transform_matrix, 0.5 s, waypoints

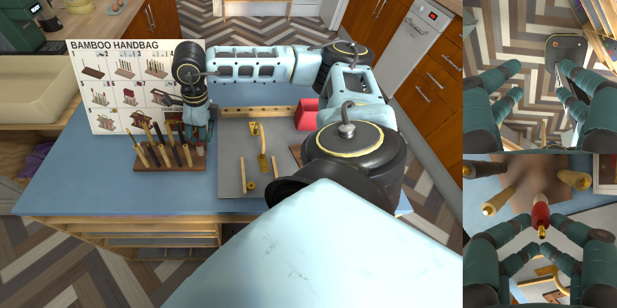R 410 -305 115, 0 -1 -100, 42 -91 1, 18, tips 18 -16 131, 19 18 131, -19 7 128, -19 -8 128. L 343 279 370, 0 0 -100, 0 -100 0, 40, tips 19 28 131, 19 -28 131, -19 -28 131, -19 28 131. Base. Head -51 54. Camera 99 -57 565, 37 -45 -81, -77 -63 0
right matrix: 0.905 0.425 0.000 0.410 0.425 -0.905 -0.011 -0.305 -0.005 0.009 -1.000 0.115; gripper: 0.018; thumb: 0.018 -0.016 0.131; index: 0.019 0.018 0.131; middle: -0.019 0.007 0.128; ring: -0.019 -0.008 0.128
left matrix: 1.000 0.002 0.001 0.343 0.002 -1.000 0.002 0.279 0.001 -0.002 -1.000 0.370; gripper: 0.040; thumb: 0.019 0.028 0.131; index: 0.019 -0.028 0.131; middle: -0.019 -0.028 0.131; ring: -0.019 0.028 0.131
base: 0.000 0.000 0.000
head: -0.883 0.944

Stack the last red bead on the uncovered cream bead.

right matrix: 0.964 0.265 -0.002 0.396 0.265 -0.964 -0.001 -0.321 -0.002 0.000 -1.000 0.132; gripper: 0.048; thumb: 0.018 -0.032 0.131; index: 0.019 0.032 0.131; middle: -0.019 0.031 0.131; ring: -0.019 -0.031 0.131
left matrix: 1.000 0.001 0.000 0.343 0.001 -1.000 -0.002 0.279 0.000 0.002 -1.000 0.370; thumb: 0.019 0.027 0.131
